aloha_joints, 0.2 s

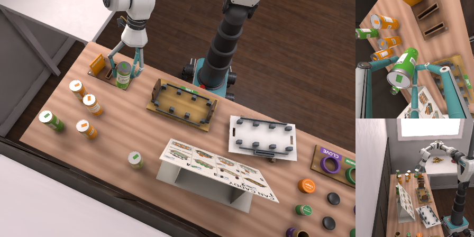R joints 56 88 -54 126 -109 78 108, 440 -384 187, 38 -11 -92, -31 92 -23, 31, tips 0 -54 200, 5 3 196, -5 3 196. Torso joints 426. Base. Camera 871 -183 991, -35 1 -94, -18 98 7
[0.975, 1.545, -0.947, 2.199, -1.904, 1.357, 1.885, 0.17, 0.000, -0.054, 0.200, 0.005, 0.003, 0.196, -0.005, 0.003, 0.196, 0.426, 0.000, 0.000, 0.000]

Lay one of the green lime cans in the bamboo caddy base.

[0.986, 1.528, -0.931, 2.234, -1.898, 1.374, 1.723, 0.09, 0.000, -0.043, 0.200, -0.003, -0.004, 0.192, 0.003, -0.004, 0.192, 0.427, 0.000, 0.000, 0.000]
